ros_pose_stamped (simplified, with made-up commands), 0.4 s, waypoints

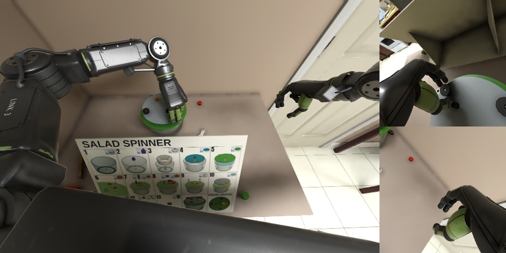R 453 -268 197, -1 0 -100, 90 45 -1, 33, tips 15 23 124, 24 71 125, 7 70 125, -10 40 66, -21 39 60. L 413 125 140, 1 0 -100, 82 57 1, 30, tips 15 -23 124, 24 -69 125, 6 -67 125, -10 -43 56, -22 -42 51. Base. Head 9 56. Camera 93 9 561, 55 8 -83, 15 -99 0
right_pose: {position: {x: 0.4534, y: -0.2678, z: 0.1967}, orientation: {x: -0.527, y: -0.850, z: 0.002, w: 0.002}}
right_gripper: {position: 0.0330}
right_thumb: {thumb_x: 0.0148, thumb_y: 0.0226, thumb_z: 0.1241}
right_index: {index_x: 0.0236, index_y: 0.0708, index_z: 0.1249}
right_middle: {middle_x: 0.0069, middle_y: 0.0705, middle_z: 0.1247}
right_ring: {ring_x: -0.0099, ring_y: 0.0398, ring_z: 0.0663}
right_little: {little_x: -0.0211, little_y: 0.0390, little_z: 0.0596}
left_pose: {position: {x: 0.4130, y: 0.1246, z: 0.1395}, orientation: {x: 0.461, y: 0.887, z: 0.003, w: 0.002}}
left_gripper: {position: 0.0301}
left_thumb: {thumb_x: 0.0151, thumb_y: -0.0230, thumb_z: 0.1240}
left_index: {index_x: 0.0240, index_y: -0.0690, index_z: 0.1251}
left_middle: {middle_x: 0.0061, middle_y: -0.0674, middle_z: 0.1246}
left_ring: {ring_x: -0.0105, ring_y: -0.0428, ring_z: 0.0561}
left_little: {little_x: -0.0219, little_y: -0.0419, little_z: 0.0513}
base: {forward: 0.0000, left: 0.0000, turn_left: 0.000}
head: {pan: 0.150, tilt: 0.978}

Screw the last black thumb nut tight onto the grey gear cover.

right_pose: {position: {x: 0.4530, y: -0.2672, z: 0.1972}, orientation: {x: -0.527, y: -0.850, z: 0.002, w: 0.002}}
right_gripper: {position: 0.0331}
right_thumb: {thumb_x: 0.0146, thumb_y: 0.0223, thumb_z: 0.1241}
right_middle: {middle_x: 0.0068, middle_y: 0.0706, middle_z: 0.1247}
right_ring: {ring_x: -0.0099, ring_y: 0.0399, ring_z: 0.0661}
right_little: {little_x: -0.0208, little_y: 0.0389, little_z: 0.0596}
left_pose: {position: {x: 0.4135, y: 0.1258, z: 0.1397}, orientation: {x: 0.067, y: 0.998, z: 0.002, w: 0.006}}
left_gripper: {position: 0.0292}
left_thumb: {thumb_x: 0.0149, thumb_y: -0.0240, thumb_z: 0.1239}
left_index: {index_x: 0.0239, index_y: -0.0692, index_z: 0.1251}
left_middle: {middle_x: 0.0061, middle_y: -0.0667, middle_z: 0.1246}
left_ring: {ring_x: -0.0105, ring_y: -0.0428, ring_z: 0.0571}
left_little: {little_x: -0.0213, little_y: -0.0415, little_z: 0.0515}
base: {forward: 0.0001, left: 0.0000, turn_left: 0.000}
